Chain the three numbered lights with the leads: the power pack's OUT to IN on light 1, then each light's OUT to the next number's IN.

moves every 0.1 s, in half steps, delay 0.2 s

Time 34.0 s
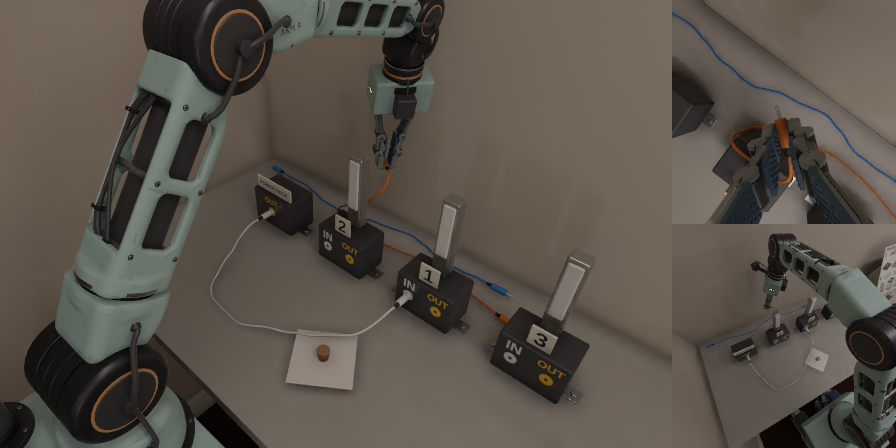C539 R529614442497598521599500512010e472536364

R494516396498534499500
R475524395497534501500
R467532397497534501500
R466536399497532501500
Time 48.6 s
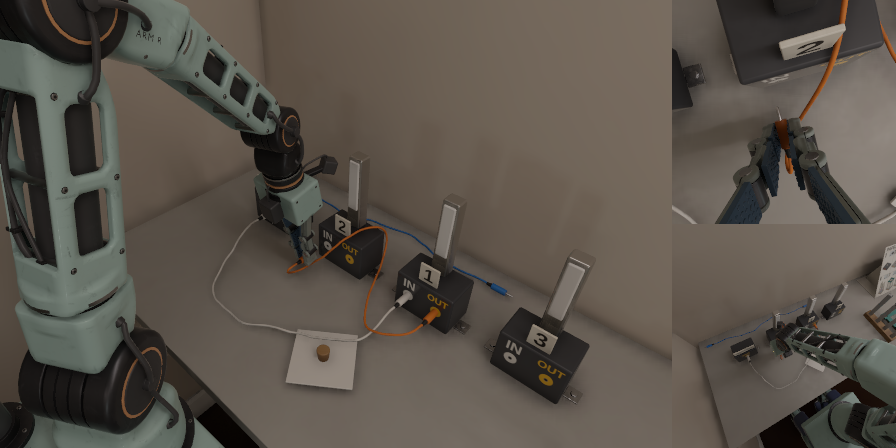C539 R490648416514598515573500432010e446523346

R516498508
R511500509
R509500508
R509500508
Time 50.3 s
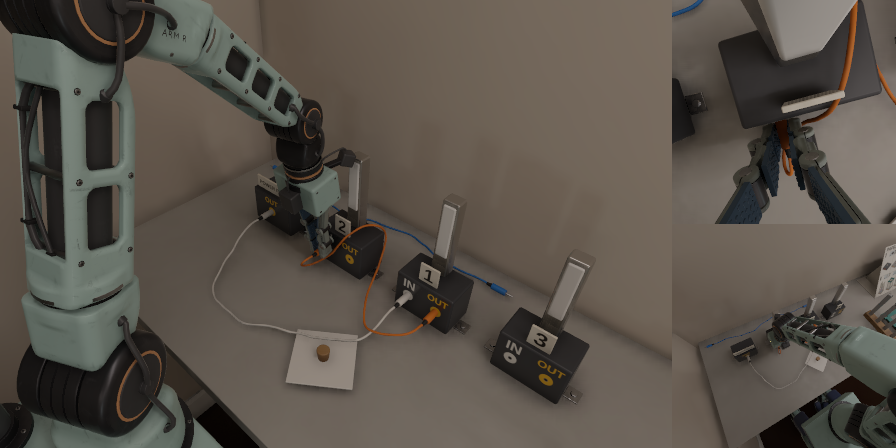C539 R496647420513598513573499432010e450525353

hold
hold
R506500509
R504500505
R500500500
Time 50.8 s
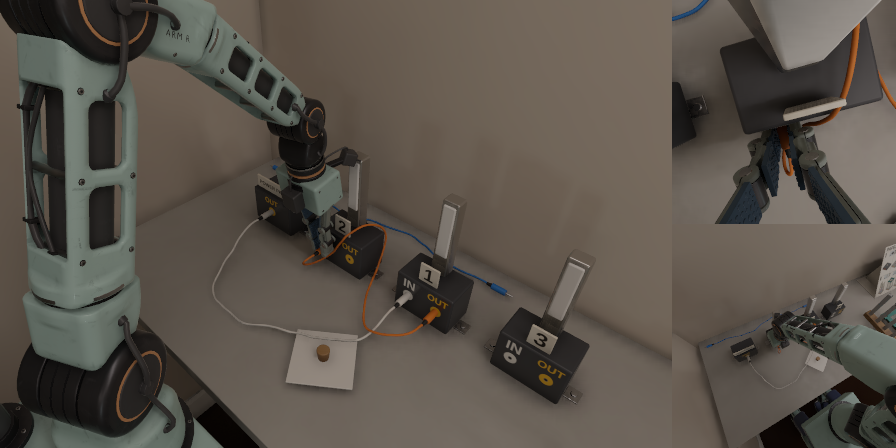C539 R497647421513598514573500432010e450525353

R496500495
hold
hold
R500500500500500500500
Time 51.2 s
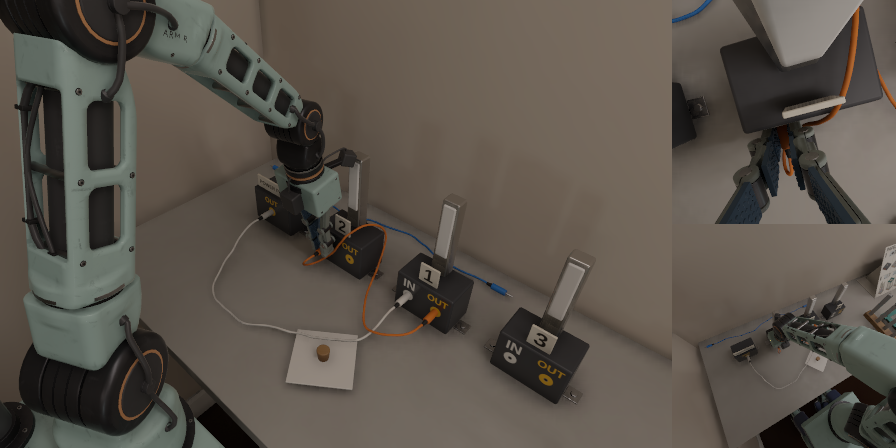C539 R497647421514598515573500432010e449525352

hold
hold
hold
R498500499500500500517
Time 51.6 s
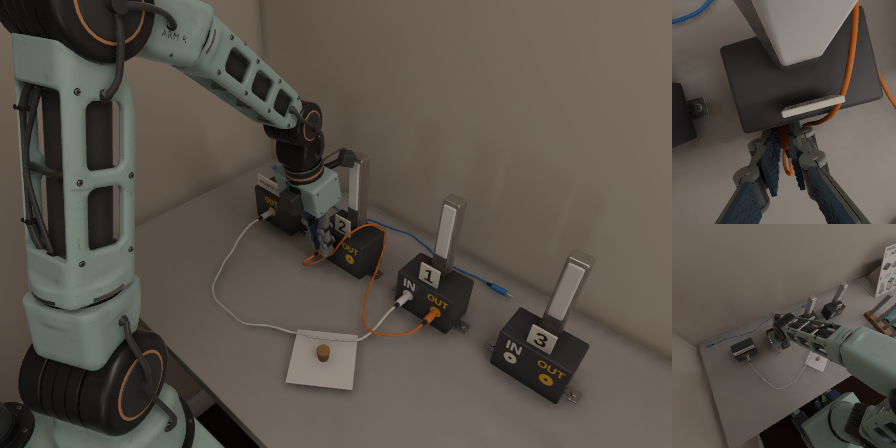C539 R497647421514598516573500432011e449525352

hold
hold
hold
hold
hold
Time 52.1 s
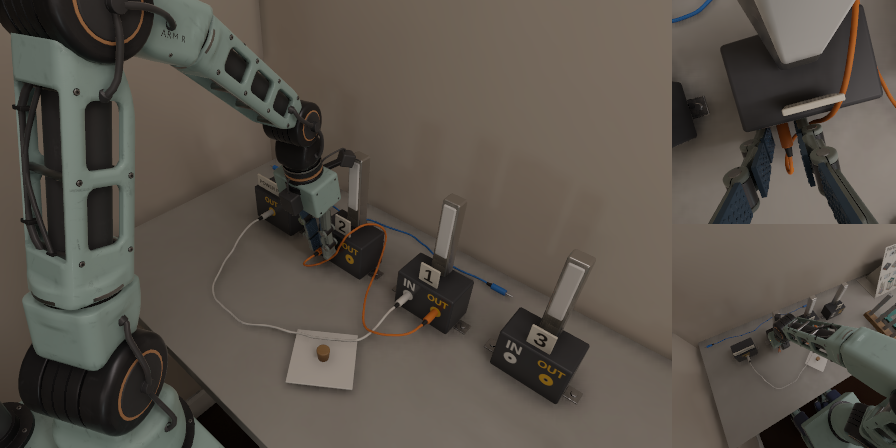C539 R497647421514598516573500432028e449525352

R496486495
R493470488
R493446478500504500500
R496426469499510502500
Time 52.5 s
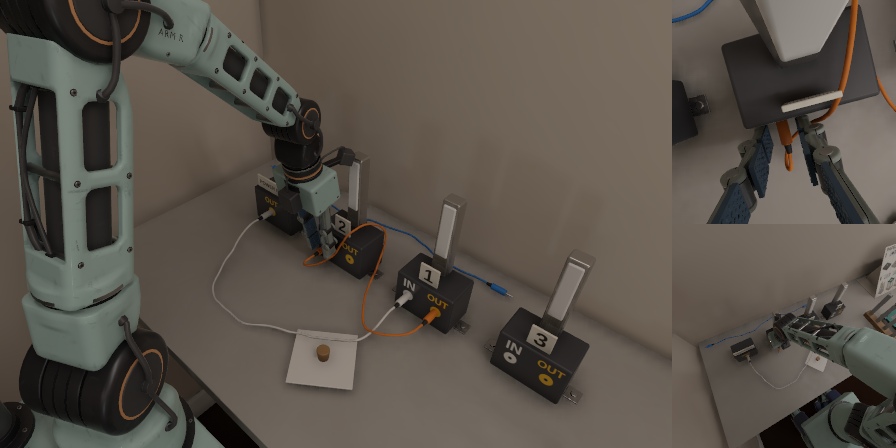C539 R496645420514598516573500432028e449524351

R512414460500520500500
R529416455500528500490
R550430456501536503500
R568448465501542503500
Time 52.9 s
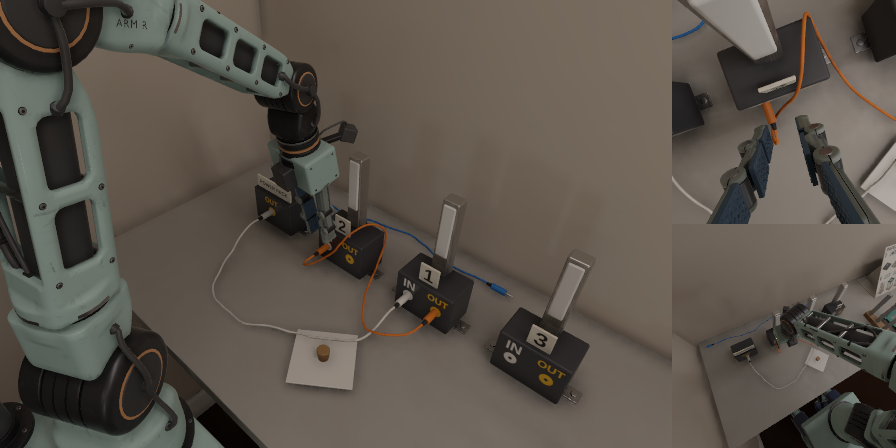C539 R497629413516598515565501424028e445521338

R581466481502544501500
R589478499502544501500
R594488513502544501500
R593496525500542500500
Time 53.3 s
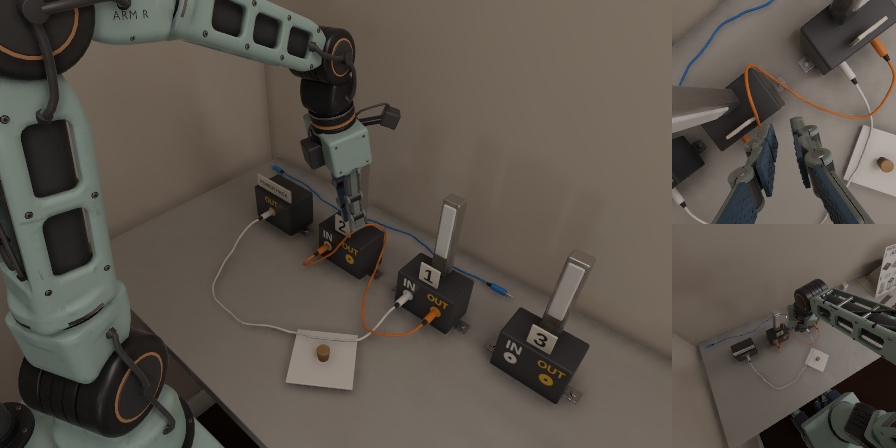C539 R512618406518598511539503408018e445521334

R592500534501542498500
R590502537503540499500
R590506537503542499500
R591512533504544498500
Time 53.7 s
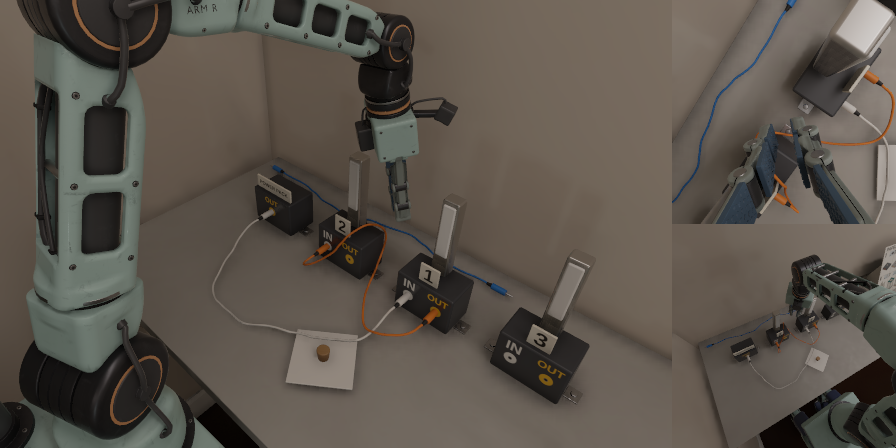C539 R533617412520598505507504400018e454525350

R585516520502544497500
R582520503504546498500
R580528483504548498500
R575536465504546498500
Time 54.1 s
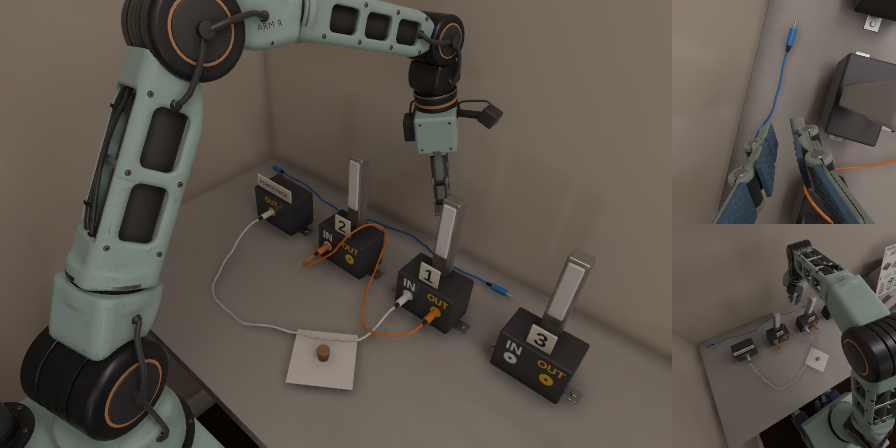C539 R552620418521598500474505404018e465534366

R572542456502542497500
R568552451502538497500
R559566457502530497500
R546574466501520498500
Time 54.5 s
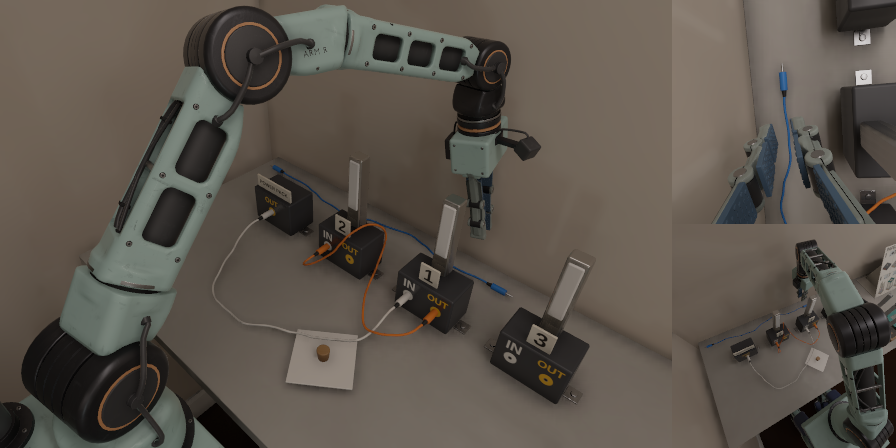C539 R570630408521598494441508420018e478545374

R530572479501512498500
R518562488501506498500
R508542495
R504526498
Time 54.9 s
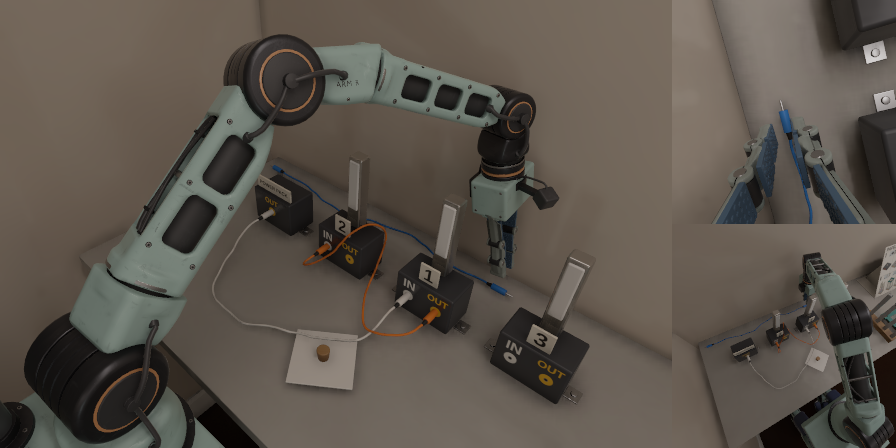C539 R577644403521598492432509427018e484551376

R501510498
R500504500
hold
hold
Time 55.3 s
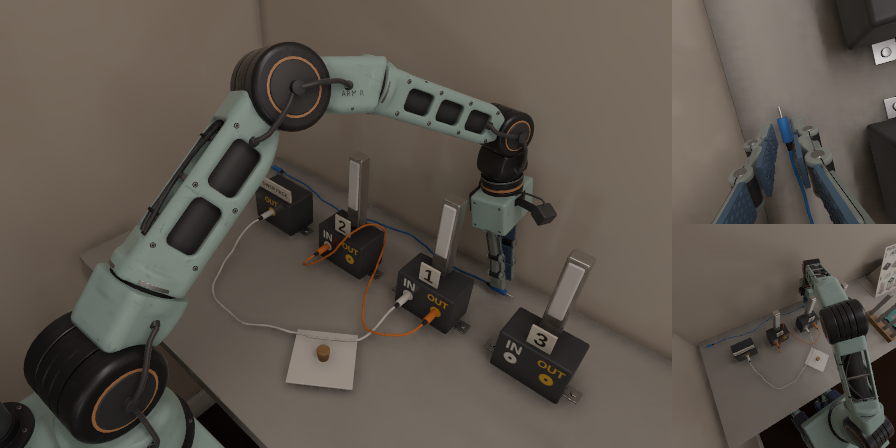C539 R578649403521597492432509427018e486553377

R499504502
R501510503501500498500
R499518504
R501522503501500498500
R499522502
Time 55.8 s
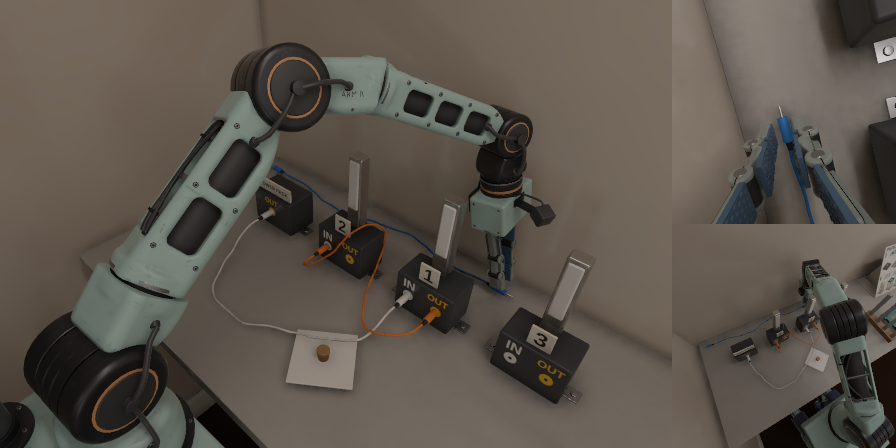C539 R578650403522597493432509427018e486553377

R500520500
R500514500
R500510500
hold
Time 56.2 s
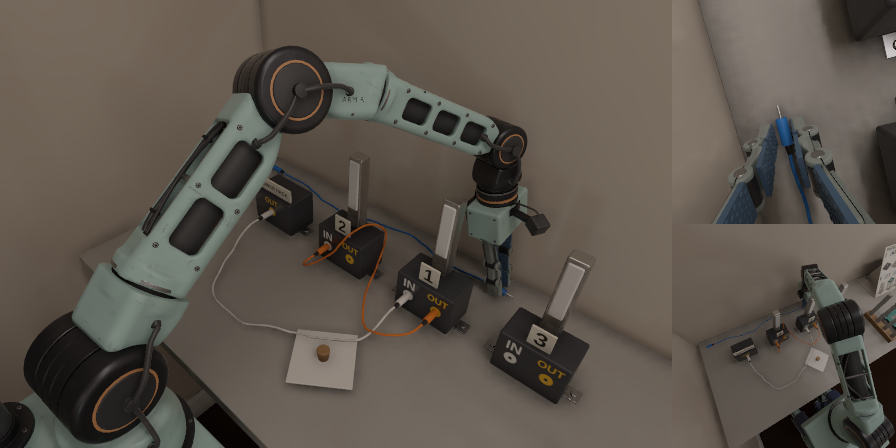C539 R578655404522597493432510427018e486555378

hold
R502508501500500500482
hold
hold
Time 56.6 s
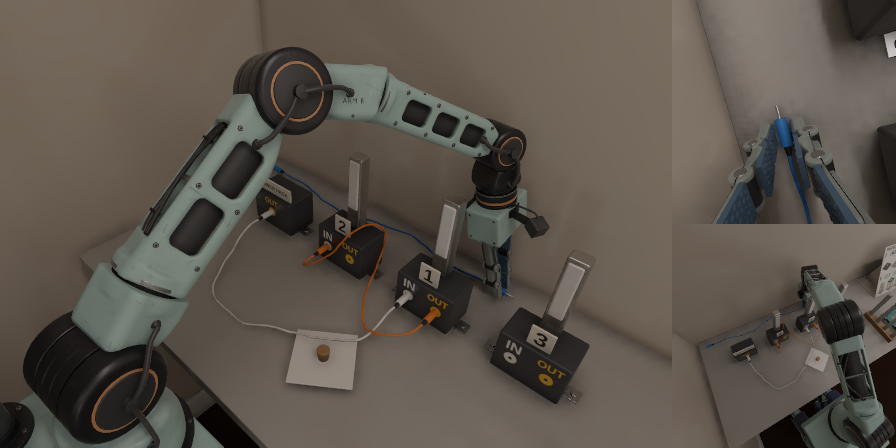C539 R578655403522597493432510427015e487555378

R502506501
hold
hold
R502498501
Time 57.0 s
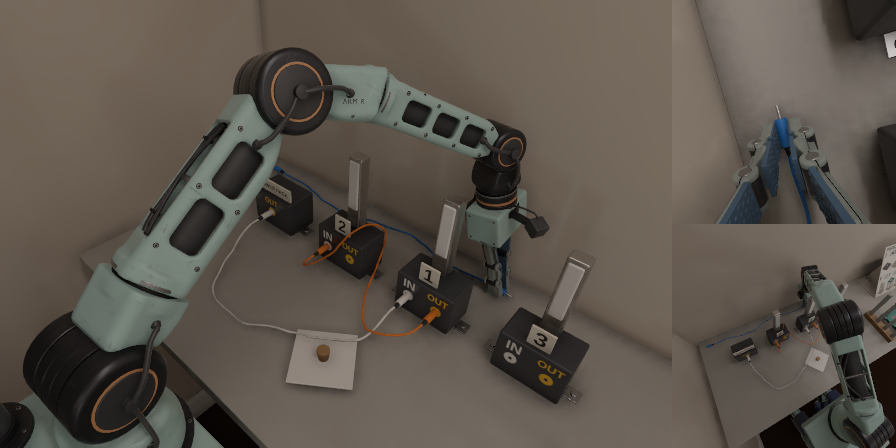C539 R578655403522597493432510427011e487555378

R502484501
R495456504
R487422508500498500500
R477400516500496500500
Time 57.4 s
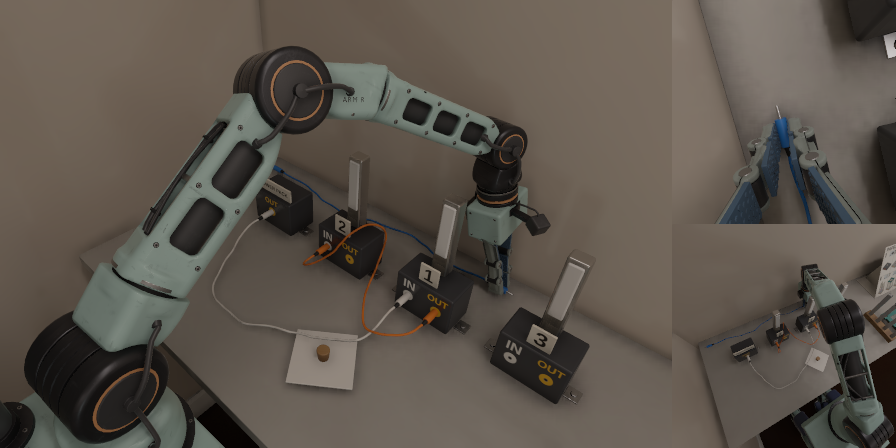C539 R578653404522597493432510427011e486554378

R465394525499494502500
R450394532499488502500
R440404537499484502500
R429418540499476502500
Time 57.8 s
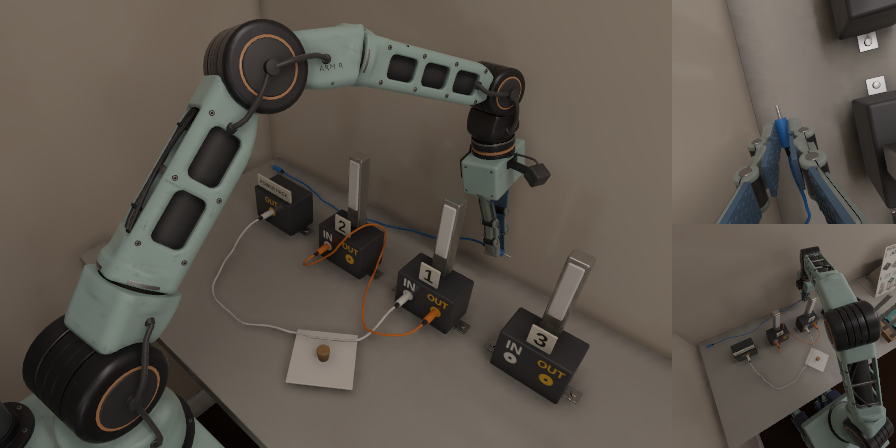C539 R572631408523597494435510424011e480547375

R421442537497466501500
R417468529496458502500
R415490514496452502500
R417506491496450502500
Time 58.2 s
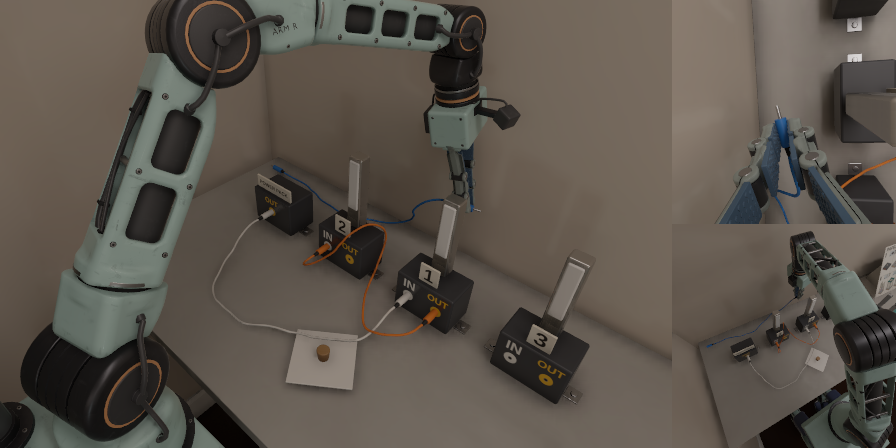C539 R556616416523597498453509412011e469538370

R417514474498450503500
R419520464496452502500
R422522459497454501500
R420526458497452501500
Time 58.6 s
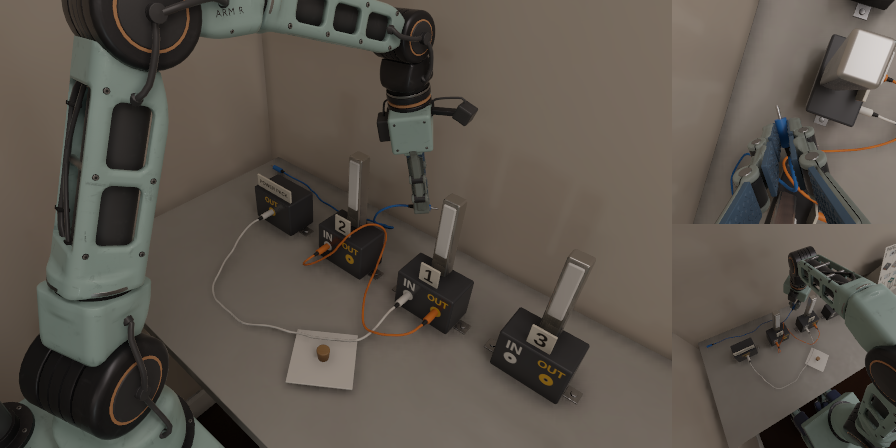C539 R537617414522597504489507401011e458528358

R421526460496452502500
R422532466494452501500
R423538471496454499500
R420546476496454499500
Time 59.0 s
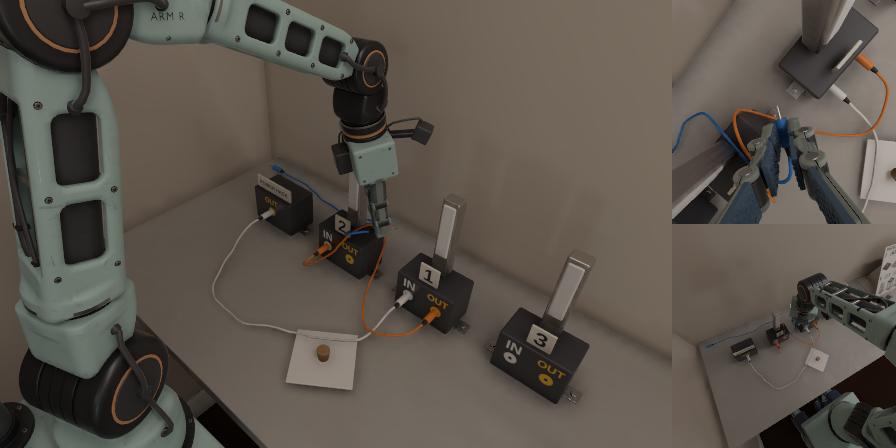C539 R520623405520598510526504403011e450522342

R423550483496454499500
R430554490497456501500
R443556499497462501500
R465556510497470501500
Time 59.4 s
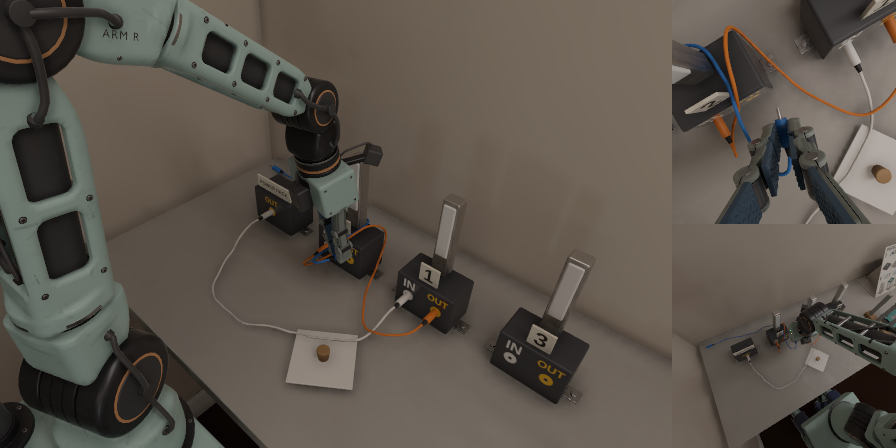C539 R503634400517598513558501418011e445520332

R490552522500480500500
R510540525500490500500
R513524520500496500500
R510510514
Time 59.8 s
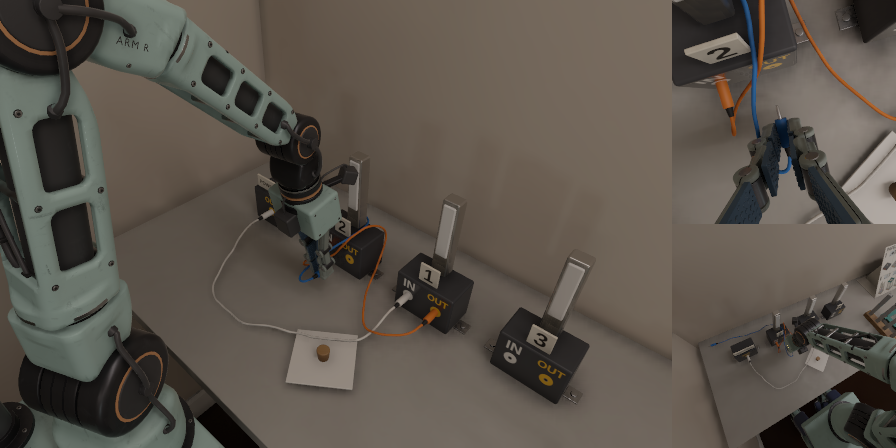C539 R497645403514598515573500431011e446521337

R504504505
hold
hold
hold
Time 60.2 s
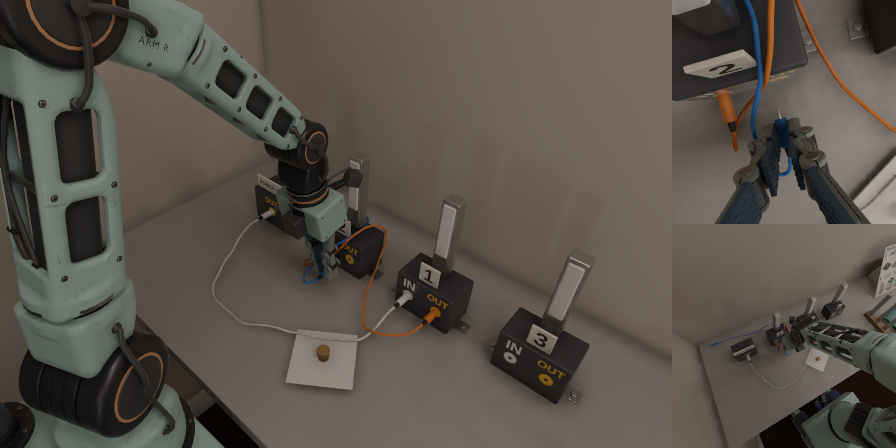C539 R499648406514598515573500432011e448522342

R506498502
R515496503
R520496506
R520496506
R516498508
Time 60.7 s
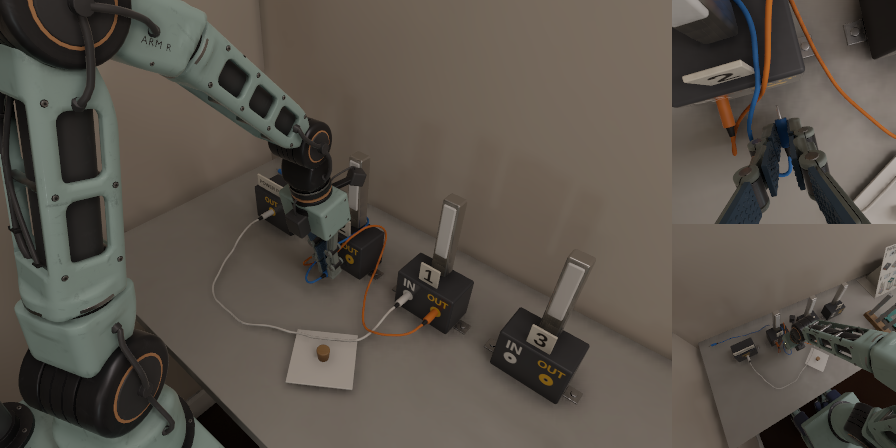C539 R501647406514598515573500432011e448522343

R511500509
R508500510
R506500509
R507500507
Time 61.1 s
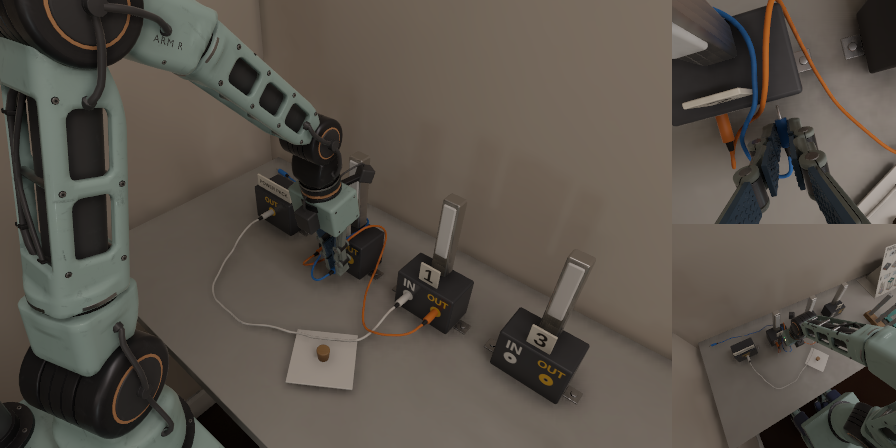C539 R504647408514598515573500432011e450523345

R507500507
hold
hold
hold
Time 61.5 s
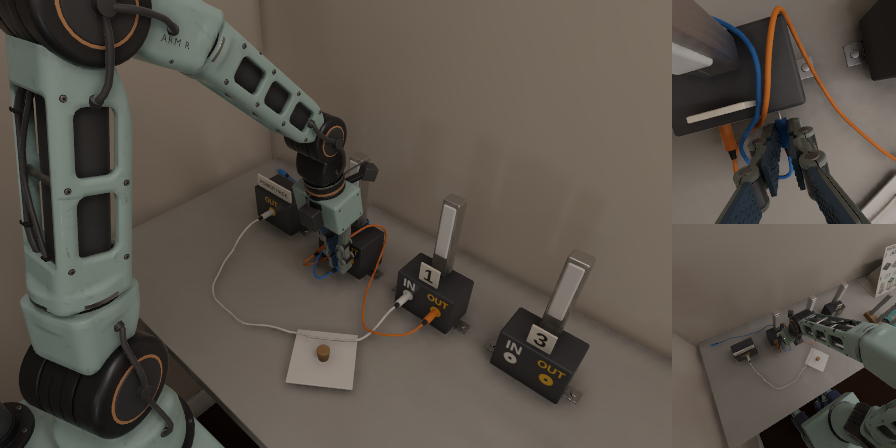C539 R505647409514598515573500432011e451523347

R506500506
R510500511
R511500512
R511500512
R513500516
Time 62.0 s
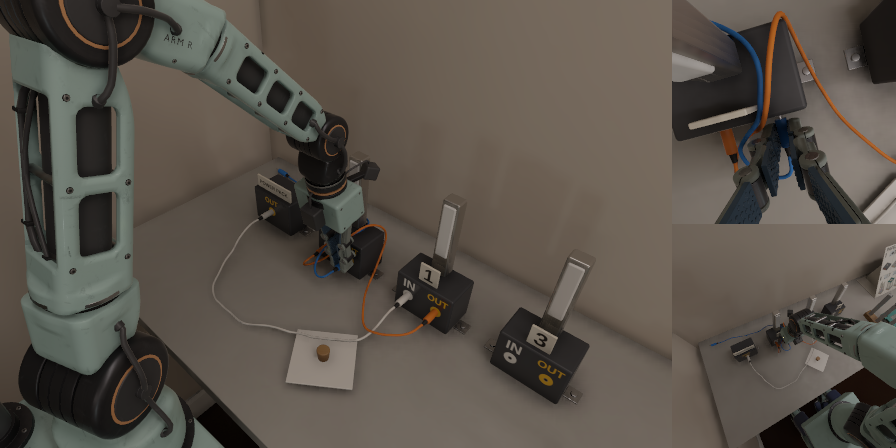C539 R506647410514598515573500432011e451524348

R515500517
hold
hold
R506500509
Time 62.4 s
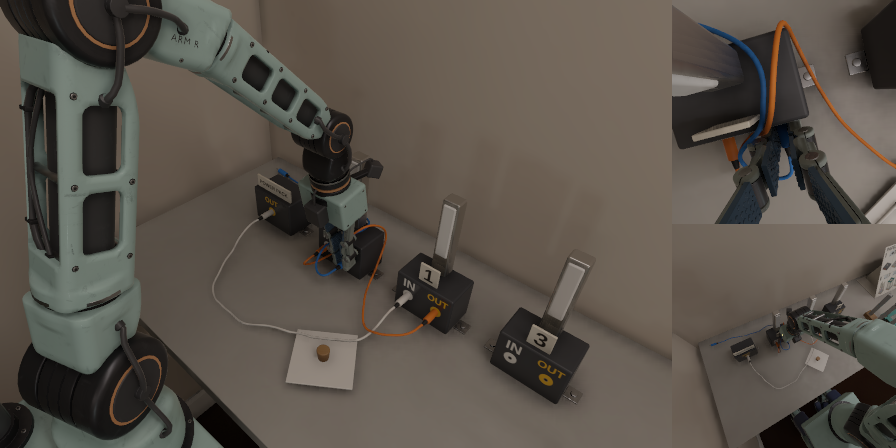C539 R507647411513598514573500432011e452524350

R504500505
R500500500
R497500498
hold
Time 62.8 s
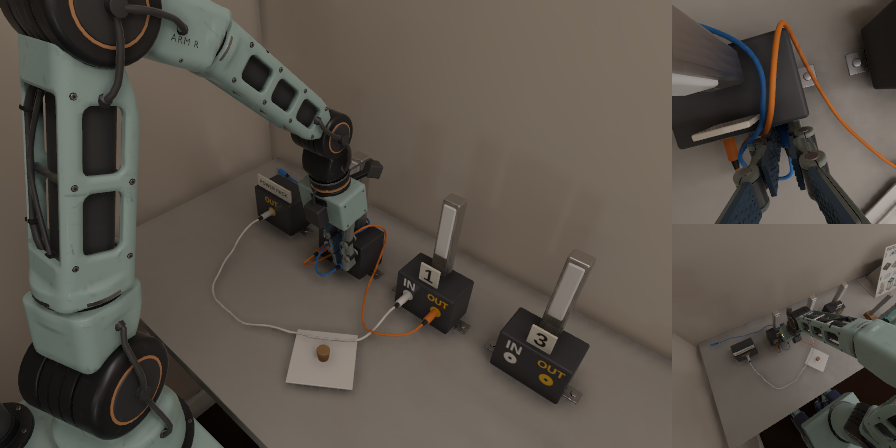C539 R507647411514598514573500432011e452524349

R497500498
hold
hold
R497500498500500500517
hold
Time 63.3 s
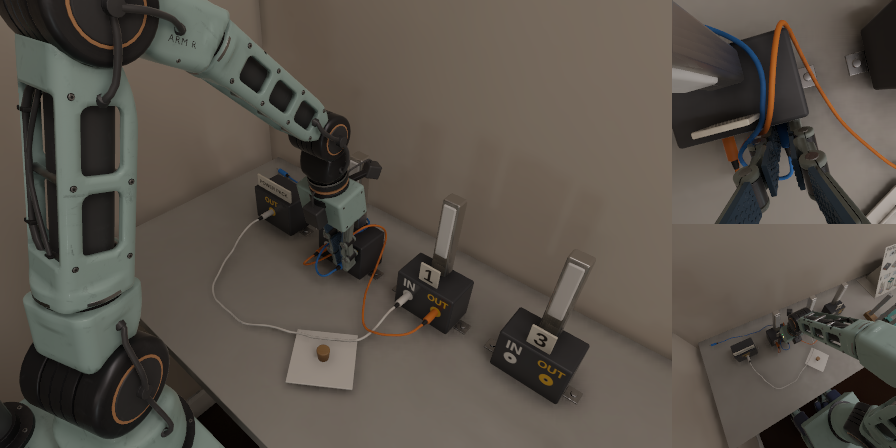C539 R507647411515598515573500432011e451524348

hold
hold
hold
hold
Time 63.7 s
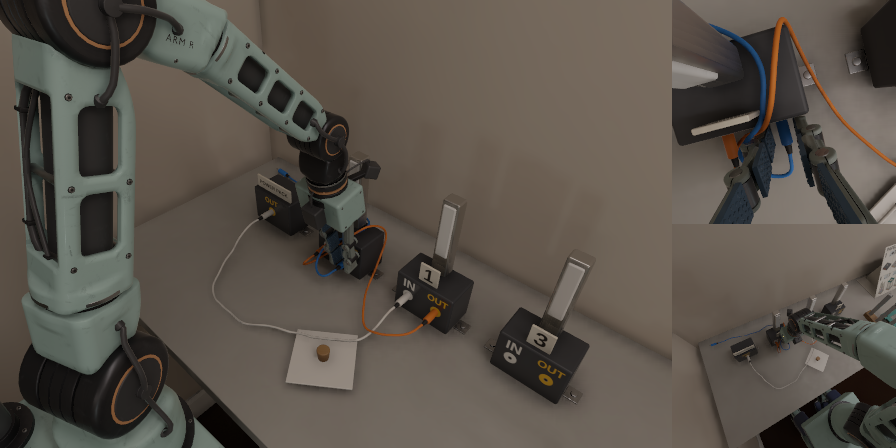C539 R506647411515598515573500432028e451524348

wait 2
R499486497
R493470496
R480448494500496500500
R463430498500490500500
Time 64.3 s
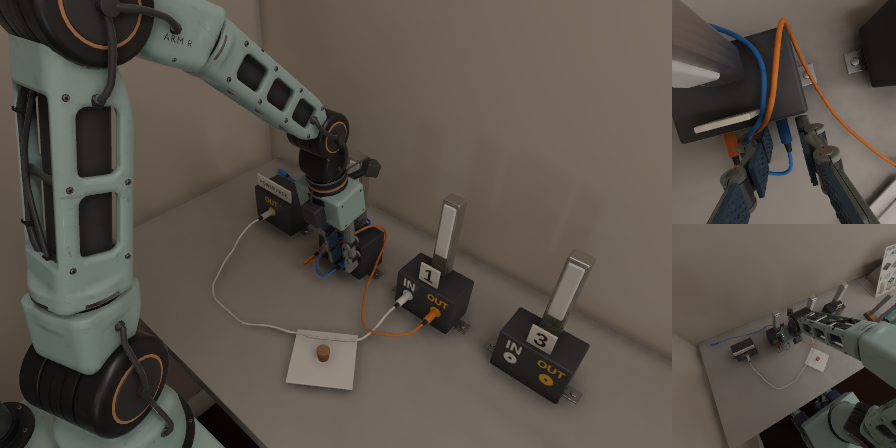C539 R506645410515598515573500432028e451524347

R445426514500480500500
R433436533498470499490
R435450556497464498500
R445460569497460498500
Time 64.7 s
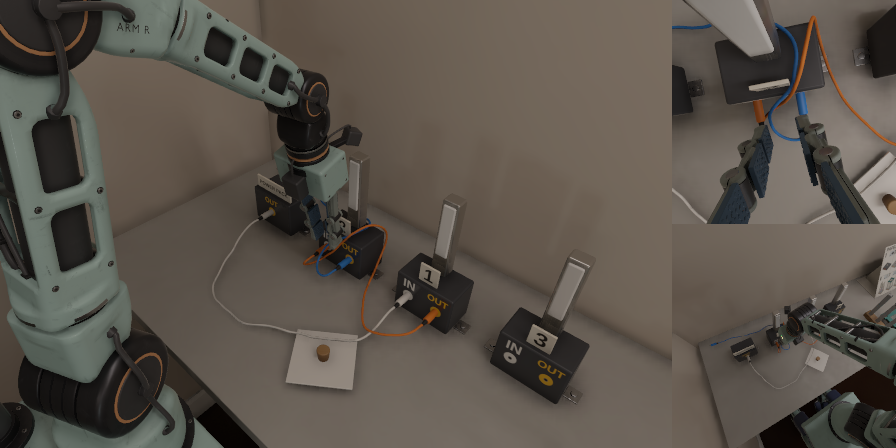C539 R497631412513598517580499440028e446521337

R459468581498458499500
R472474587500458500500
R482480593500458500500
R487486597499458497500e508520572
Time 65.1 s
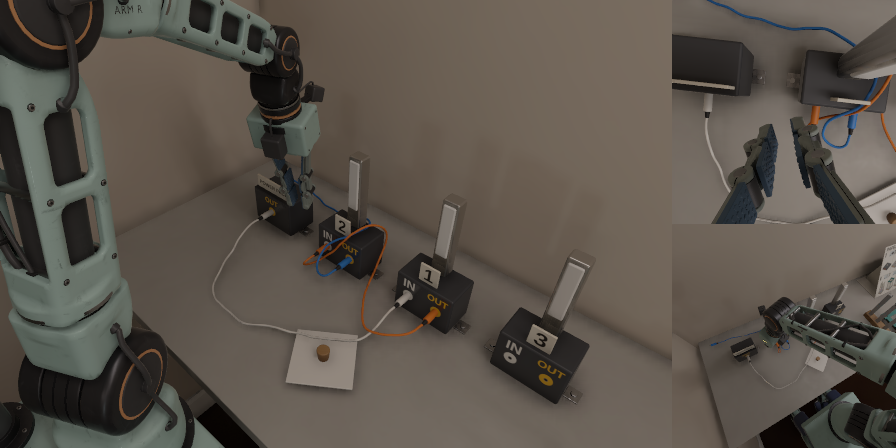C539 R486622428510598519594497467018e445521339

R488494595502458497500
R486500598502456497500
R488510595501458498500
R485518596503458499500
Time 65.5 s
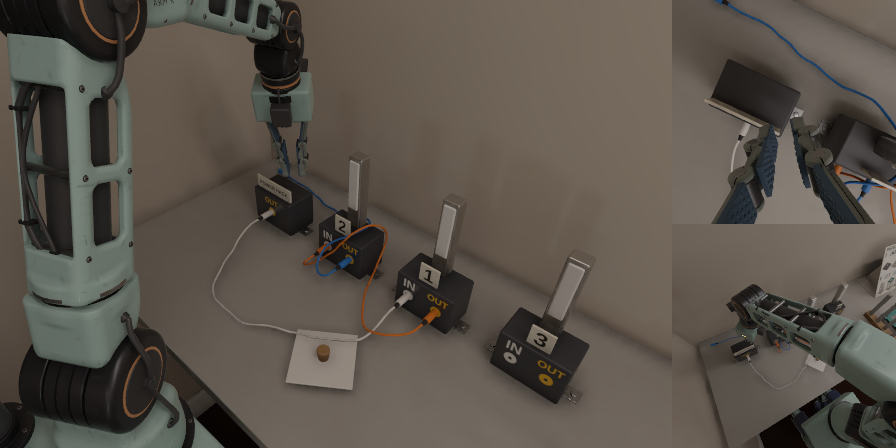C539 R483619449505598520600495499018e447525354

R483524592504460498500
R480528592504458498500
R479534591504458498500
R482536591504460498500
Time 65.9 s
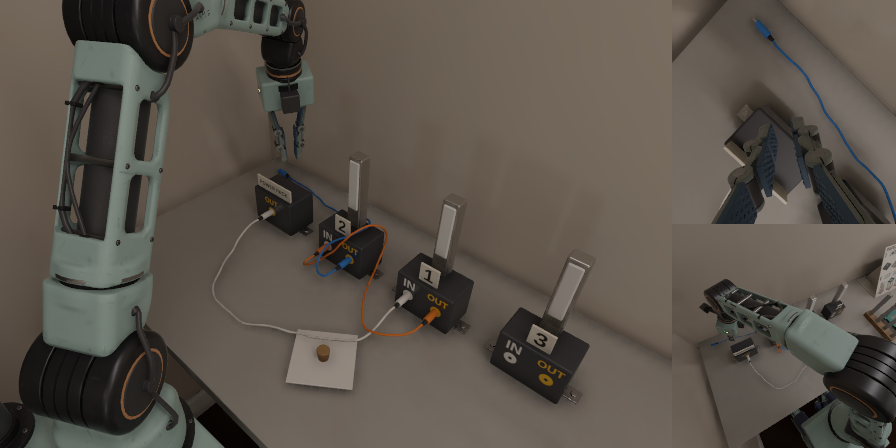C539 R479623469500598521595493531018e452534371

R480536590504460498500
R480536590504460498500
R482548579504464498500
R483560566504472498500
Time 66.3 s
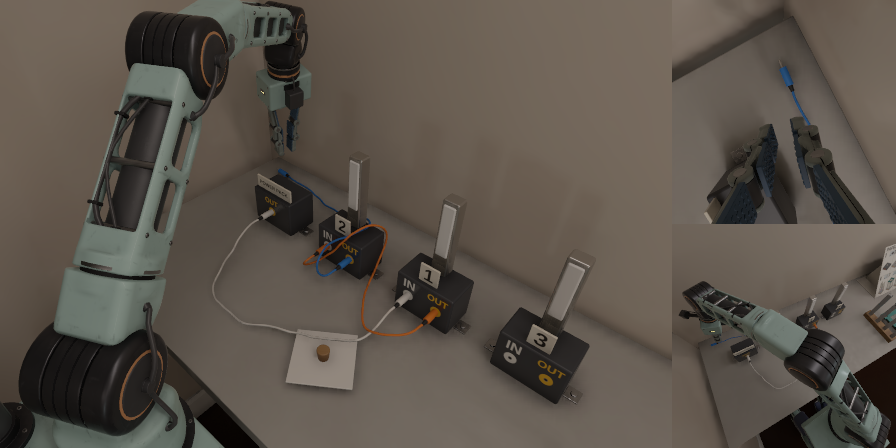C539 R475631489495598521581492559018e456548388

R489562546503482499500
R494558527503492499500
R498542513
R497524505503500499500
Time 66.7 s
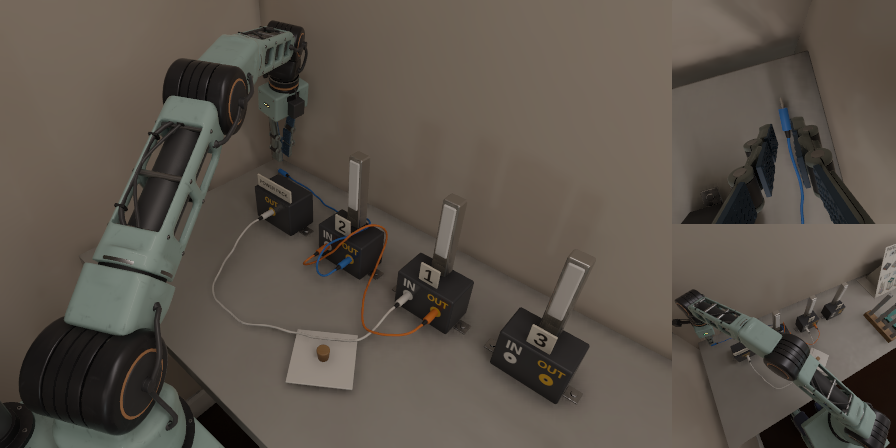C539 R472644502492598520568491573018e459566401

R499512502
hold
hold
hold
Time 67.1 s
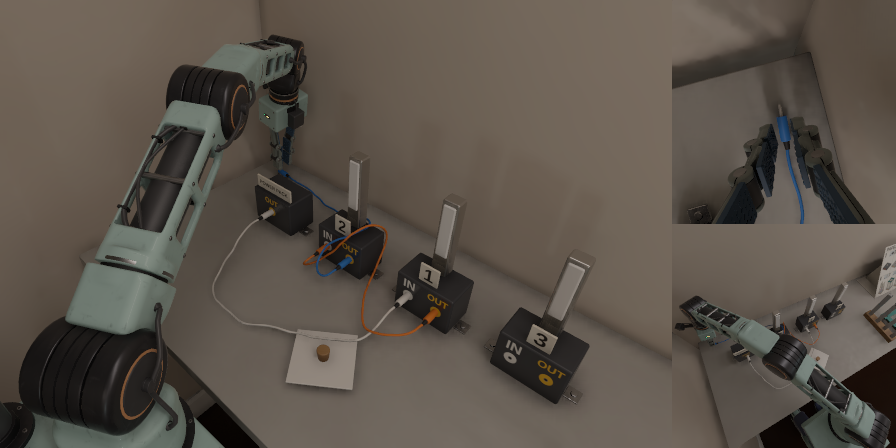C539 R471649503492597522568489573018e459569403

hold
R502504501500504500500
R502512501500508500500
R499518502500508500500
R499520502500508500500
R500520500
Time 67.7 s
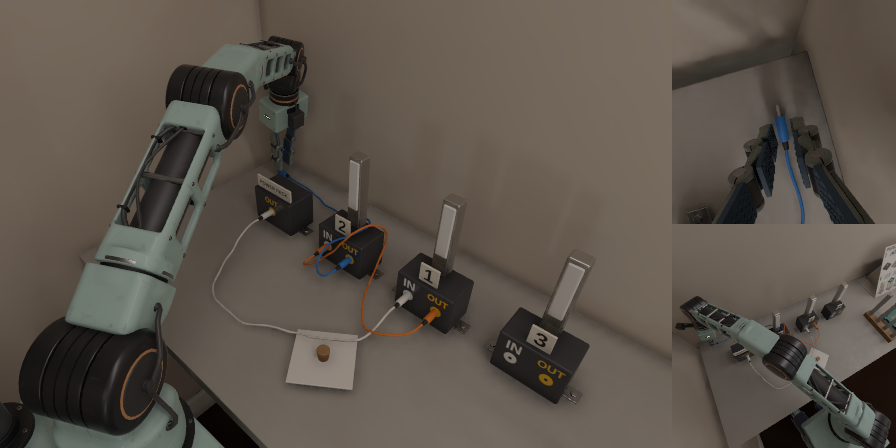C539 R472650503493597522570489571018e459569403

R500518500
R500514500
R500512500
hold
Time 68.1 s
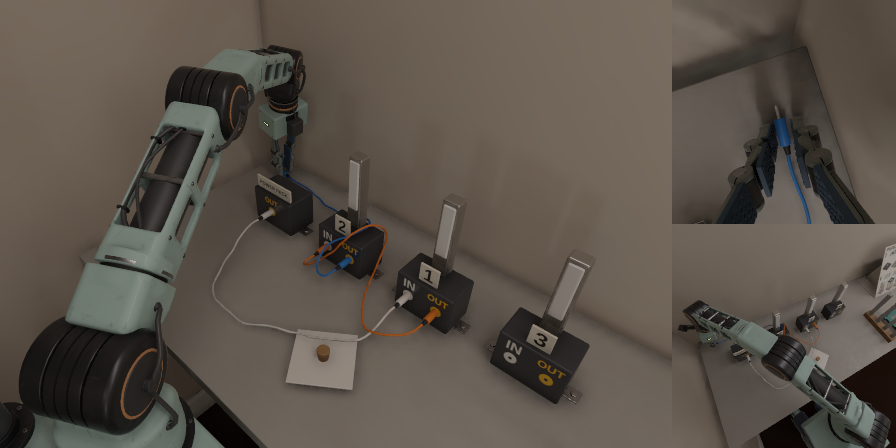C539 R472654503494597522573489568018e458570403

hold
R500506500
R500508500
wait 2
R500508500499500502482
hold
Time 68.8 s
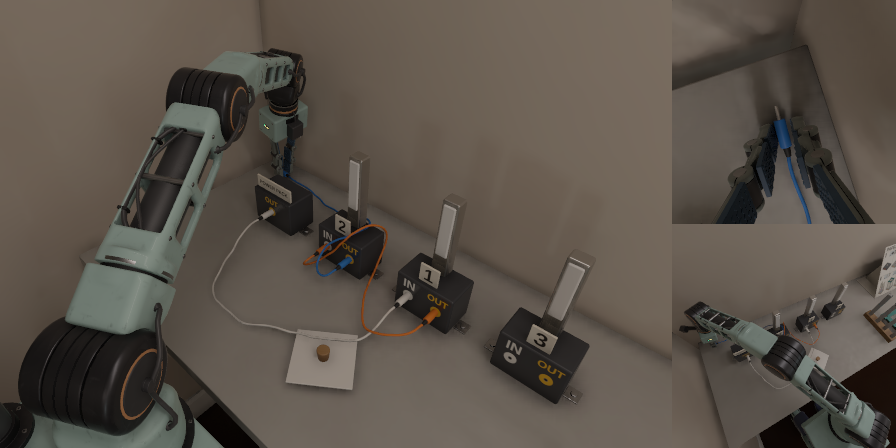C539 R472655503493597522572489568018e458570403

hold
hold
hold
hold
hold
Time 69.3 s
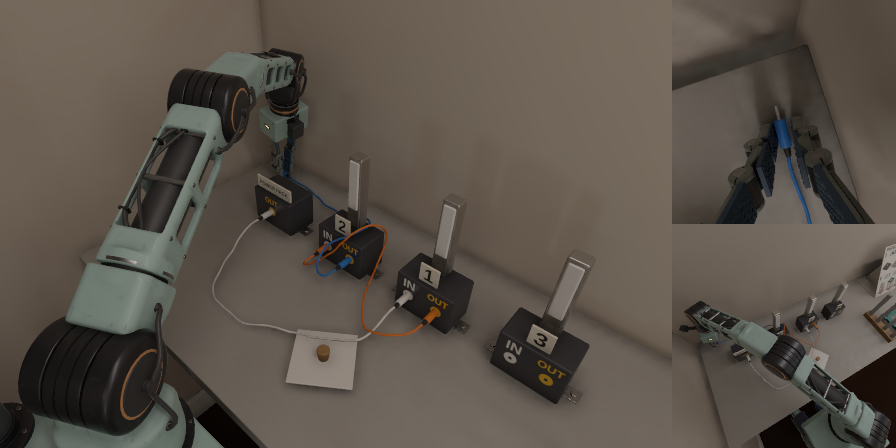C539 R472655503493597522573490568018e459571403

hold
hold
hold
R502498501
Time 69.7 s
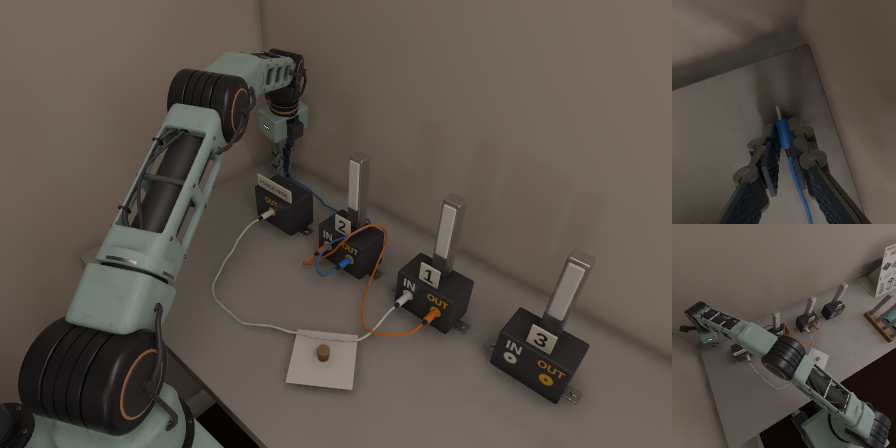C539 R471656503493597522573490568011e459571403

R503486499
R509460489500504500500
R517430473500508500500
R533420452500510500500
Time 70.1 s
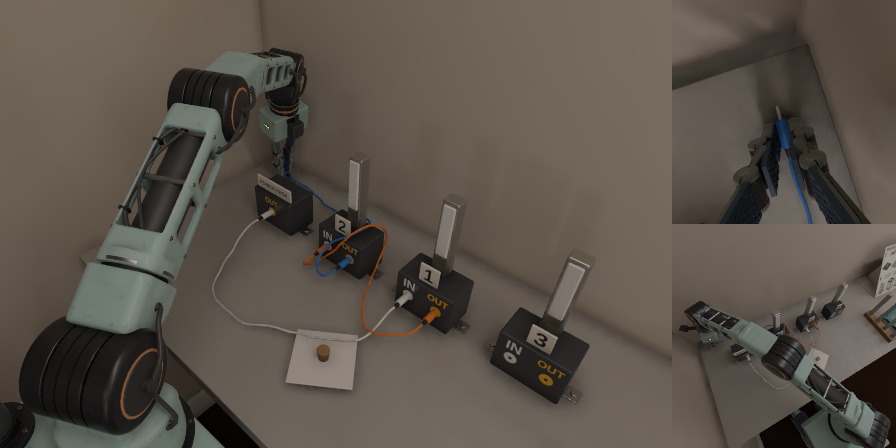C539 R472655503493597522573490568011e459570403

R548426433497516501500
R561436421497520501500
R569448416497520501500
R573456417496520502500e508446443
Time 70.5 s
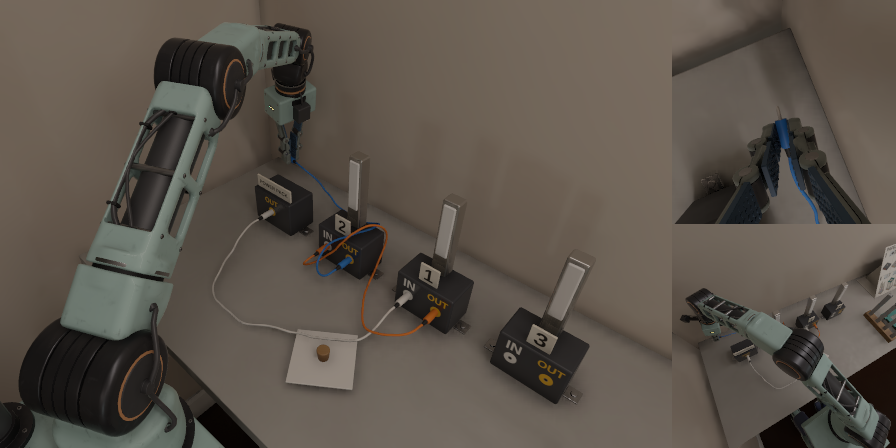C539 R479639493495597523578490561011e460556394

R577458422498522503500
R582458425499522502500
R587460425497520501500
R589462426497520501500
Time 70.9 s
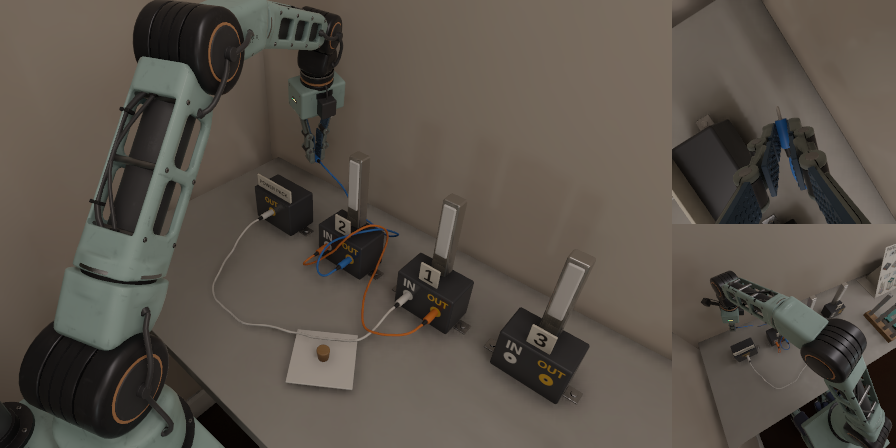C539 R495628475497597523587491548011e462543380

R586462430497522501500
R587462428497524501500
R585464424499524502500
R577468419499526502500
